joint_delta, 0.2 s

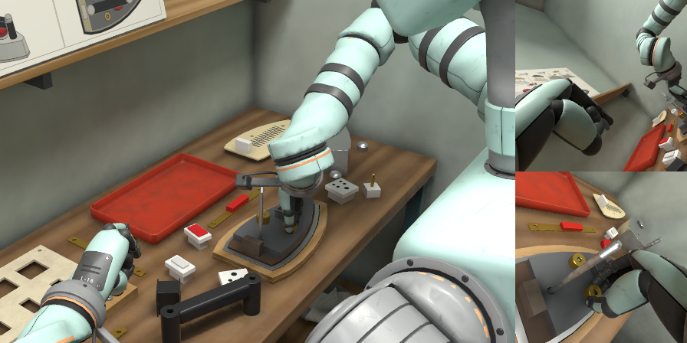R joints 108 54 -104 128 -149 119 -61, 433 -189 48, 1 0 -100, 48 -88 0, 14, tips 13 27 104, 20 54 105, 4 52 105. L joints 33 79 -35 125 13 24 47, 450 131 167, 34 -78 -53, -20 49 -85, 0, tips 18 -37 67, 15 -39 104, 5 -37 62. Torso joints 173. Base. Camera -43 596 650, 50 -72 -49, -82 -58 3

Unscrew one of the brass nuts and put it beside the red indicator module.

R521568448584410349371486t502514495i499493498m500493497 L502499498498499501501500t500500500i500499501m500500500 B500500500
